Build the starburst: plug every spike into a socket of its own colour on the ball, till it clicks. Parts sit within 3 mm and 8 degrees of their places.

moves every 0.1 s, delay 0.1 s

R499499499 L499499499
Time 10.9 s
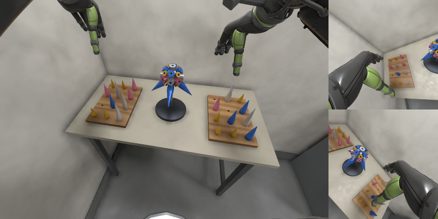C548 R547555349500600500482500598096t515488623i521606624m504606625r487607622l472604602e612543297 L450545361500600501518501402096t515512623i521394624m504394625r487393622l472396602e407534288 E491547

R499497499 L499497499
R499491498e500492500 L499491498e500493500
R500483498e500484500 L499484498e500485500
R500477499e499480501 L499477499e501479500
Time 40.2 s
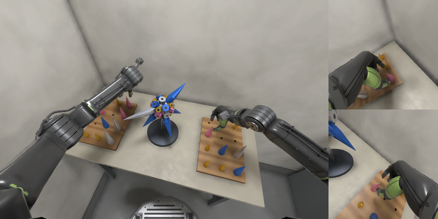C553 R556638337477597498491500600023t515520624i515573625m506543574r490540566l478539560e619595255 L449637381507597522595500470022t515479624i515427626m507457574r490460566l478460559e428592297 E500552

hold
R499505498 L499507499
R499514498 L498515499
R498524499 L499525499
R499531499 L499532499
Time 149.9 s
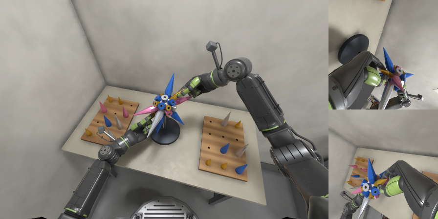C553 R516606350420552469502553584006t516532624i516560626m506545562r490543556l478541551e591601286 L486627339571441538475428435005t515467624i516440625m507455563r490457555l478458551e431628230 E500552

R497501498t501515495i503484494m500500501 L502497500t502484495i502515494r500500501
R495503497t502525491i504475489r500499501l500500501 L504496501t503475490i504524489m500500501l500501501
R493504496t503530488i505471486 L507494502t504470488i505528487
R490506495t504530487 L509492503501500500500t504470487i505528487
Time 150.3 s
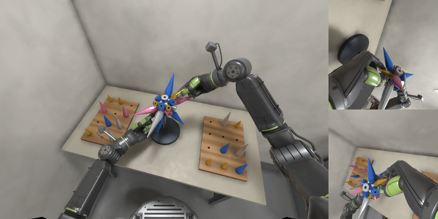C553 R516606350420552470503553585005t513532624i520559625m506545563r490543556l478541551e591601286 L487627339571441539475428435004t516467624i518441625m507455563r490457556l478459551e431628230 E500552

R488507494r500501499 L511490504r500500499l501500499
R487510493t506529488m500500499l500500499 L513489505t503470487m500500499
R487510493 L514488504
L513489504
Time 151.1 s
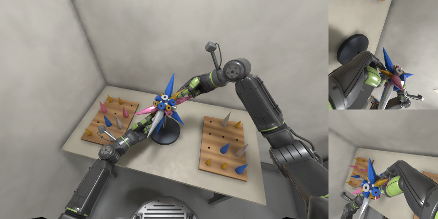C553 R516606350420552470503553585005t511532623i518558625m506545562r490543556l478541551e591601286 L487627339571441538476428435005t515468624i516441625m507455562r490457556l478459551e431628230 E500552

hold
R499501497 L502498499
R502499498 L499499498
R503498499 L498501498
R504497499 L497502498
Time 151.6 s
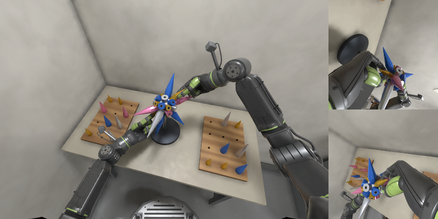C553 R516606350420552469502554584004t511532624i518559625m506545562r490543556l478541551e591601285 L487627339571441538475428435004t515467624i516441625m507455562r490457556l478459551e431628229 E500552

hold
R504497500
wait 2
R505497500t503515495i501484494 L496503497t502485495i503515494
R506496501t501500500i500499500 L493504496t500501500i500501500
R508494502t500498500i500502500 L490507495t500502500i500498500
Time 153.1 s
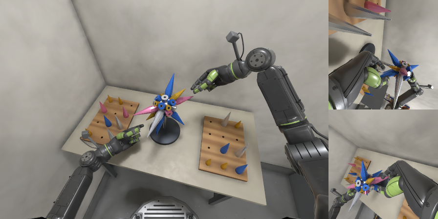C553 R534599349427557463491545589013t514527625i515566626m507544570r490541562l478540556e601596283 L474631326588456517484438423012t515472624i515433625m507457570r490460563l479461556e420624222 E500552

R529500481510484497500i500505500m500500502r500500502 L501480482517509519500m499500502r500500502l500500502
R528501482510484497500m500500501 L499483485516510519500m500500502r500500502
R528502482510484497500r500500502l500500502 L496485488516510519500m500500502
R527503481510484497500r500499501 L493488494517509519500t500500501
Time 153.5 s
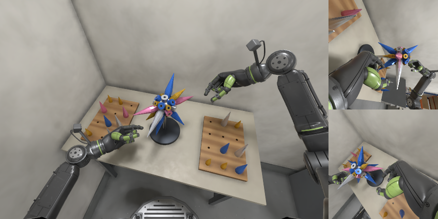C553 R548600342439567457471532590021t514522625i515572626m507544574r490541565l478540558e609594276 L475624318598483496489455412022t515479624i515427625m506457573r490460565l479461559e409619223 E500552

R525504482510484497500l501500501 L490491498516509520500
R523506482510484497500r500499501l501500501 L487495502515510520500
R521509483510484497500 L485497505516510519500
R518511484510484497500 L483499507516510519500
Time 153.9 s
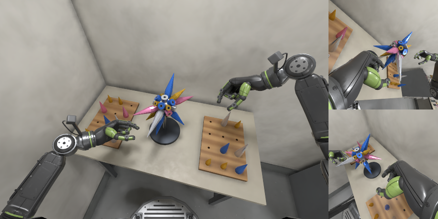C553 R559603334453576455451520585021t514521625i515572626m507543574r490540566l479539559e614593270 L470622318597517481486473405022t515479625i515427625m506456574r490460566l479461559e400613230 E500552

R515514484510485497500 L483499507515510520500
R510519485511485497500 L482499509515510520500
R507522486511484497500 L480500512515510520500
R504525486510484497500 L476502518514510521500
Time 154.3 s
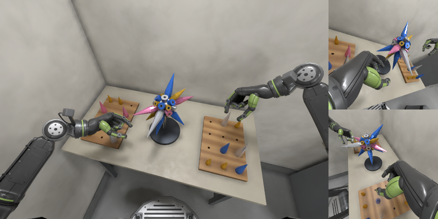C553 R565610329466584457435511575021t514521625i515572626m507543574r490540566l479539560e617594265 L463623321585546475479488403022t515479625i515427625m506456574r490460566l479461559e394609236 E500552

R503526487510484497500 L472503524513510521500
R503527487510484497500 L468504530513510521500
R502527487510484497500 L465505534513510522500
R502527487510485497500 L465506535512510523500
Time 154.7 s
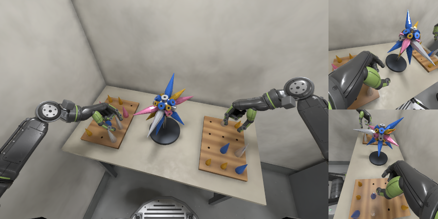C553 R568622323479591464418504558021t514521625i515572626m507543574r490540566l479539560e617596259 L449626331561575476466498406022t515479625i515427625m506456574r490460566l479461559e390603248 E500552

R503525487510486497500 L465507534512510522500
R503522489508487497500 L468510531511509520500
R502517491507489498500 L473514527510507517500
R501512493505493499500 L484516516507505510500
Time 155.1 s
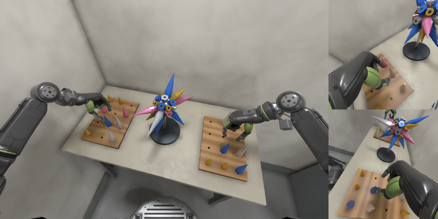C553 R570635318491596475407501537021t514521625i515572626m507543574r490540566l479539560e617599253 L431632348526595485451500413022t515479625i515427625m506456574r490460566l479461559e391597263 E500552

R501507495503496499500 L494515506503502504500
R501503497 L498509500501500502500
R500501499501499500500 L500503499
L500500499
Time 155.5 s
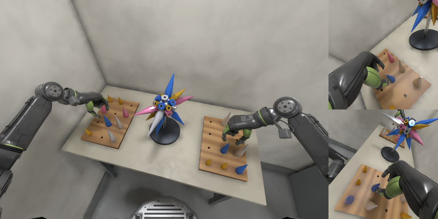C553 R570638317493597478405500531021t514521625i515572626m507543574r490540566l479539560e617599252 L427637351519597488448500414022t515479625i515427625m506456574r490460566l479461559e392598263 E500552

hold
hold
hold
R499505499 L500505499
R499513499 L499513499
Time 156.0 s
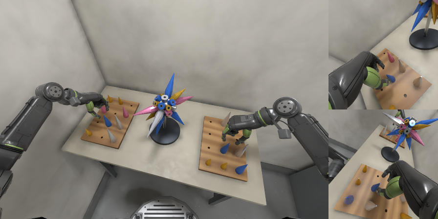C553 R570638317493597479405500531021t514521625i515572626m507543574r490540566l479539560e617599252 L427637351519597488449500414022t515479625i515427625m506456574r490460566l479461559e392598263 E500552

R499524499 L499524499
R499531499 L499530499
R499531500 L500530499
R500526499t501506500i500494500 L500526499t501494500i500504500
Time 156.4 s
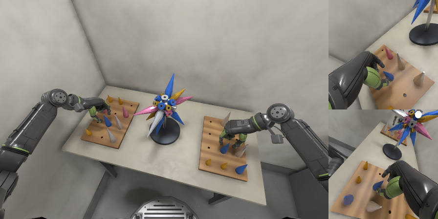C553 R570650317493597478405500531021t514521625i515572626m507543574r490540566l479539560e614603251 L427649351519597488448499414022t515479625i515427625m506456574r490460566l479461559e395602263 E500552

R500519499 L500519499
R500512499i500494500 L500512499t500494500i500504500
R500506499t500505500i500494500 L500505499t500495500i500504500
Rt499500500i500494500 Lt500495500i500504500
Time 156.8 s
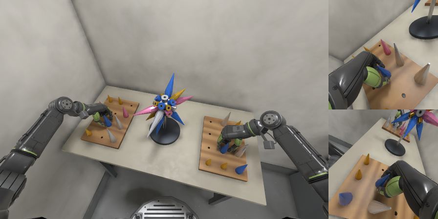C553 R570657317493597479405500531014t515526625i515567626m507543574r490540566l479539560e612605251 L427656351519597488449500414015t515473625i515430625m506456574r490460566l479461559e397604263 E500552

Rt500503499i500497499 L500499499t500500499i500504500
Rt501508498i501493498m500500499r500500498l500500498 Lt500501499i500505500
Rt502514496i502489496m500500497r500500497 Lt500495499i500503499
Rt501514496i502488496l501500497 Lt501489498i501506498m500500498r500500498l500500499
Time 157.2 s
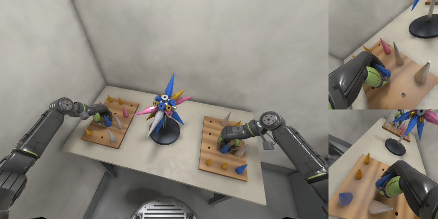C553 R570658317493597479405500531012t515527624i515565626m507544573r490540565l479539559e612605251 L427657351519597488449500414013t515473624i515434626m506456574r490460566l479461559e397604263 E500552

R500497499t501514496i502487496m500500497r500500497 L500497499t501483496i501510497m500500497r500500497l501500497
R500489499m500500497r500500497l501500498 L500489499i501511497
R498478500500501501500m500500497l500500498 L501478500500500499500t501487496m500500497r500500497
R490467503501505504500m500500497r500500497l500500498 L507465504499502494500i502512497m500500497r500500497l500500498
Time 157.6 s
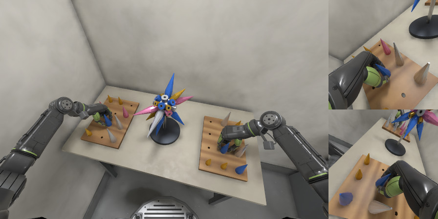C553 R569655317493597479405500531011t515528624i516564625m507544569r491540562l479539556e613604251 L427654351519597488448500414009t515469624i515434625m506456571r490460563l479461557e396603263 E500552

R481460506501511507500 L515457508498505488500m500500497l500500498
R470461509501517511500m500500497r500500497l500501498 L525455511497508482500t501488497m500500497r500500497l500500498
R463465512501521515500 L534457512496510478500m500500497l500499498
R460464513501522518500m500500497r499501498l500501498 L541457510496511477500m500500497r500499497l500499498
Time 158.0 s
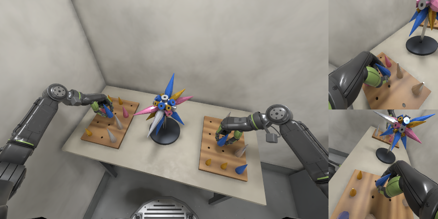C553 R558639321476596483414487549011t515528624i516564625m507544566r491540559l479540554e612606249 L436636355538591483442509419009t515469624i515433625m506456567r491460560l479461554e400600273 E500552

R462461514501522519500 L544457505497512479500
R463458514500521519500 L545457500499512481500m500500497l500499498
R465456514499520520500m500501499r500501499l500501499 L545458497499511483500m500499498r499499499
R466455515498520521500 L546459495499512484500
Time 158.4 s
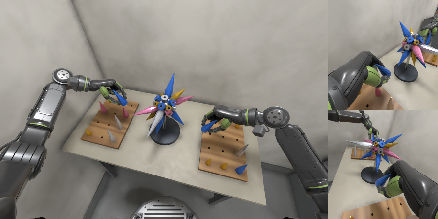C553 R542623326450587494437469571011t515528624i516564625m507544564r490540558l479541552e608610246 L454619357558577472434524429009t515469624i515433625m506456565r491459558l479460552e408599281 E500552

R468455515498519522500 L545460493500512485500
R471458514499517520500r500501499 L543464493500510486500m500500499r500499499l500499499
R474464512499514518500 L538470492500509488500
R479478509499509513500 L529482493500506492500
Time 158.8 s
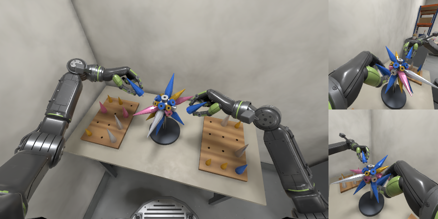C553 R526602334424565511475456586012t515528624i516564625m507545563r490542556l478542551e593620248 L477600354569561460430541442010t515469624i515433625m506455563r490458556l478458551e421599289 E500552

R484491506499506507500 L519493494500503495500
R491497503 L510498496
hold
hold
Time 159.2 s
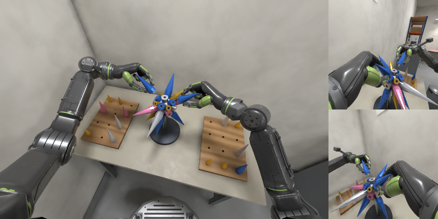C553 R520597337420557516486455588012t515528624i516564625m507545563r490542556l478542551e588622250 L484597353570556457430545445010t515469624i515433625m506455562r490458556l478458551e424600290 E500552

R500500499
hold
hold
L499500499
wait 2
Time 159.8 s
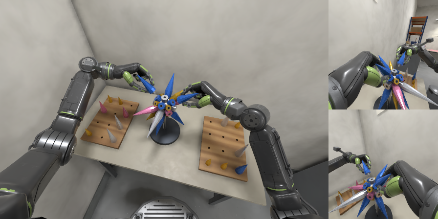C553 R520598337420557516486455588012t515528624i516564625m507545563r490542556l478542551e588622250 L484597353570556457430545445010t515469624i515433625m506455562r490458556l478458551e424600290 E500552

hold
R495503500501501501500 L500502495501500500500e495501496
R491506501502501501500 L501505492502499500500
R490507501 L501506493502499499500
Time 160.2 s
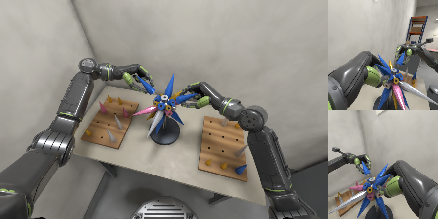C553 R518599338419556518487454588012t515528624i516564625m507545563r490542556l478542551e586623249 L484599351571557458430546445010t515469624i515433625m506455562r490458556l478458551e422601288 E500552

R493505501e490504501 L503504496501499499500
R495505502e492503501 L505504497
R496504502 L505504497
R496503501 L505503497
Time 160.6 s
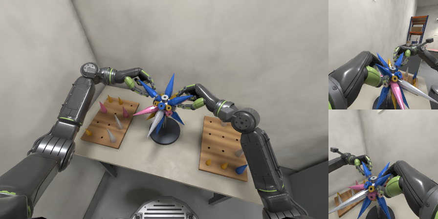C553 R515602339419556518487453587012t515528624i516564625m507545563r490542556l478542551e583624249 L486601350571557459431547445010t515469624i515433625m506455562r490458556l478458551e423603287 E500552

R496503500 L504503497
L502502498
R499500499
hold
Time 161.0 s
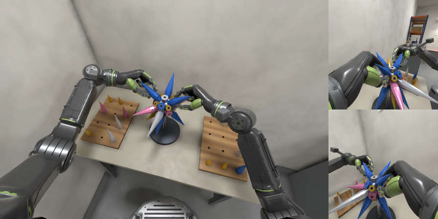C553 R514603339419556518487453587012t516528624i516565625m507545563r490542556l478542551e582624249 L487602350571557459431547445010t515469624i515433625m506455562r490458556l478458551e423603286 E500552

hold
R498501500t502522493i503478492r500501500 L502501498t503480493i503521492m500500501l500501501
R496503501t503532487i505468485m500500501 L504503497t504469487i505532486r500499501
R494506501t503534486i506467484 L505505496t505467486i506533485r500499500
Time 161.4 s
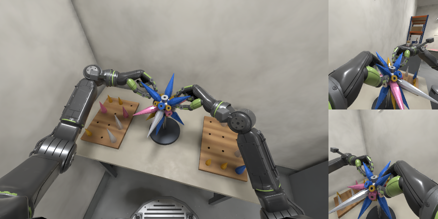C553 R514603340419556518487453587011t516528624i515564625m507545563r490542556l478542551e582624249 L487602350571557459431547445009t515469624i515434625m506455563r490458556l478458551e423604286 E500552

R492508502m499500500 L506507496t504467486l501500500
R490510503m500500499 L508509495
R488512504t503534486 L510511495t504467485i506532486
R488513504 L510512495
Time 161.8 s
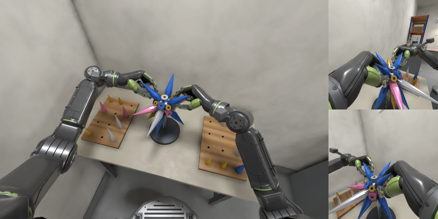C553 R513604341419555519488452587011t516528624i516563625m507545563r490543556l478542551e581625251 L488603351572557461432548445009t515469624i515434625m506455563r490457556l478459551e424604287 E500552

R489512503 L509511495
R493508501 L506506497
R496504500 L502502498
R497503500 L501502498
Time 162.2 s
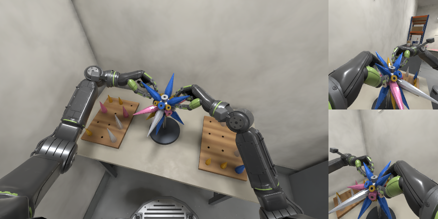C553 R514603340419556518487453587011t516528624i516563624m507545563r490543556l478542551e581624250 L488603350572557460431547445008t515468624i515434625m506455563r490457556l478459551e424604287 E500552

hold
hold
R499501498 L500499498
R501499498 L498497499
R502498498 L496496499
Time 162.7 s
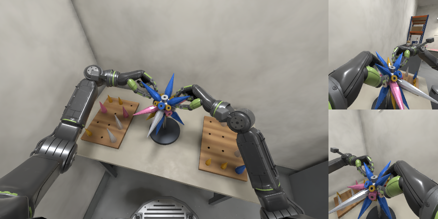C553 R514603340419556518487453587011t516528624i516563625m507545563r490543556l478542551e582624249 L487603350571557459431547445008t515468624i515434625m506455563r490457556l478459551e424604286 E500552

R503496497 L495495500
hold
hold
R502498500500496500500 L497497497500496500500
